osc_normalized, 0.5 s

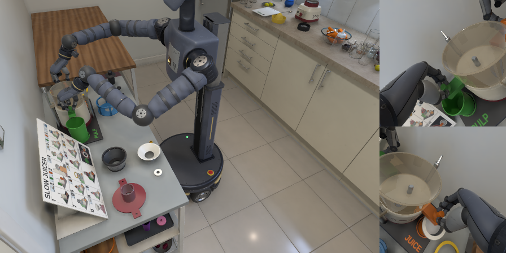R 653 -255 939, -4 6 -100, 96 27 -2, 8, tips 14 32 124, 24 56 125, 6 54 125, -10 43 56, -22 41 51. L 651 -33 937, 12 0 -99, -96 26 -11, 8, tips 15 -34 124, 23 -57 125, 7 -57 124, -11 -43 56, -22 -42 51. Base. Camera 560 1032 1718, -34 -63 -69, -90 44 4

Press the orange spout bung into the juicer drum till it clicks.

[0.044, 0.033, -0.001, 0.000, 0.000, 0.000, 1.00, 0.000, 0.000, 0.000, 0.000, 0.000, 0.000, 0.000, 0.000, 0.000, 0.000, 0.000, 0.000, 0.000, 0.000, 0.000, 0.000, 0.002, 0.000, 0.000, 0.000, 0.000, 1.00, 0.000, 0.000, 0.000, 0.000, 0.000, 0.000, 0.000, 0.000, 0.000, 0.000, 0.000, 0.000, 0.000, 0.000, 0.000, 0.000, 0.000, 0.000]
